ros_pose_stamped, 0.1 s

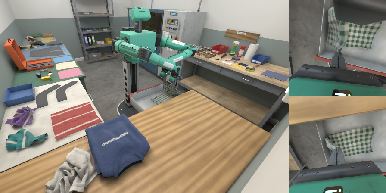R 523 132 867, -1 9 -100, 3 -100 -9, 4. L 395 126 867, 4 10 -99, 3 -99 -10, 3. Base. Camera 1293 -809 1555, -66 49 -58, 58 81 3
right_pose: {position: {x: 0.5230, y: 0.1316, z: 0.8668}, orientation: {x: -0.999, y: -0.015, z: 0.003, w: 0.047}}
right_gripper: {position: 0.0039}
left_pose: {position: {x: 0.3945, y: 0.1256, z: 0.8670}, orientation: {x: -0.998, y: -0.014, z: -0.020, w: 0.051}}
left_gripper: {position: 0.0027}
base: {forward: 0.0000, left: 0.0000, turn_left: 0.000}

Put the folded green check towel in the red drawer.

right_pose: {position: {x: 0.5255, y: 0.1055, z: 0.8442}, orientation: {x: -0.997, y: -0.017, z: 0.003, w: 0.075}}
right_gripper: {position: 0.0012}
left_pose: {position: {x: 0.3971, y: 0.0995, z: 0.8451}, orientation: {x: -0.997, y: -0.018, z: -0.020, w: 0.076}}
left_gripper: {position: 0.0003}
base: {forward: 0.0000, left: 0.0001, turn_left: 0.000}
